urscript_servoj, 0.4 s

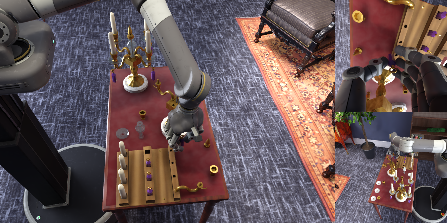R joints -20 79 -66 97 57 77 81, 573 -228 151, -3 0 -100, -99 -12 3, 15, tips 0 -19 175, 30 15 177, 0 19 178, -30 14 177. Torso joints 967. Base. Camera 421 -699 917, 12 62 -78, 98 -17 2
servoj([-0.3574, 1.3707, -1.1434, 1.6861, 0.9917, 1.3454, 1.4056])
rq_move(229)
set_thumb([0.000, -0.019, 0.175])
set_index([0.030, 0.015, 0.177])
set_middle([0.000, 0.019, 0.178])
set_ring([-0.030, 0.014, 0.177])
set_torso([0.967])
set_base([0.000, 0.000, 0.0000])

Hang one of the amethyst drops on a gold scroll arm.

servoj([-0.2731, 1.3970, -1.1106, 1.3595, 0.8541, 1.3807, 1.2371])
rq_move(254)
set_thumb([0.000, -0.016, 0.174])
set_index([0.030, 0.016, 0.177])
set_middle([0.000, 0.016, 0.177])
